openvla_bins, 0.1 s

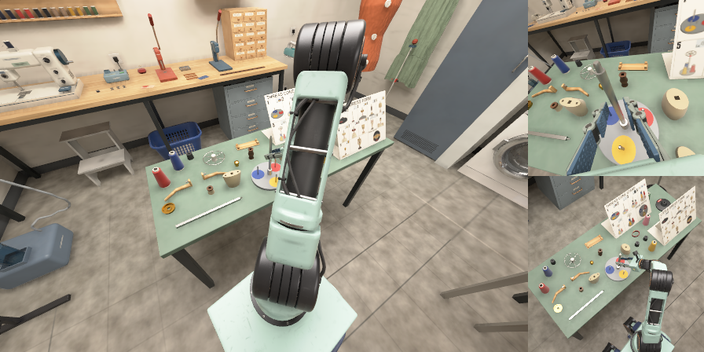R 35 -103 830, -58 4 82, 67 -54 50, 34. Base. Camera 705, 0 -67 -74

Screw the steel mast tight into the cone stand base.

128 124 124 120 132 117 63 128 128 128
